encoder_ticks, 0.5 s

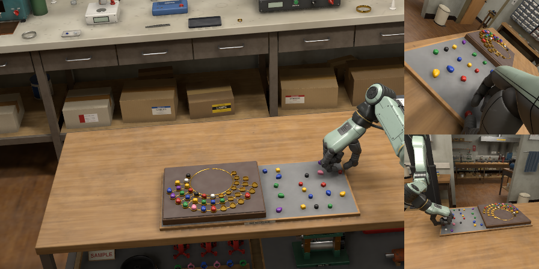R joints 13 32 69 38 -100 -86, 655 -10 23, 0 0 -100, 17 98 1, 8, tips 22 37 129, 24 76 130, 8 52 89, -14 48 80. Torso joints 699. Camera -637 890 1216, 78 -28 -56, -38 -92 -7
2200,2409,2829,2480,908,1066,8,22,37,129,24,76,130,8,52,89,-14,48,80,699

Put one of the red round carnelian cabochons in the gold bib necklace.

2199,2409,2800,2476,931,1048,1,22,42,129,24,71,130,8,52,89,-14,48,79,699
